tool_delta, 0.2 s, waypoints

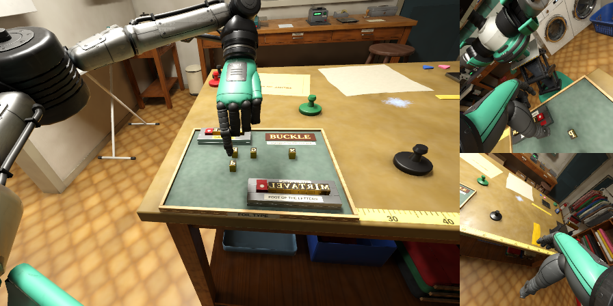R 528 57 42, 0 100 0, 43 0 90, 96, tips 15 -12 123, 21 106 124, 4 106 125, -13 107 122, -28 104 102. L -12 242 361, 0 100 1, 12 -1 99, 53, tips 15 -1 125, 15 -94 125, 6 -44 74, -10 -40 66, -21 -39 60. Base. Head 26 31. Camera 401, -4 62 78, 100 7 0

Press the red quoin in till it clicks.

R501501501500500500500 L552506495501500500502t500501500i500499500m500500500r500500500l500500500
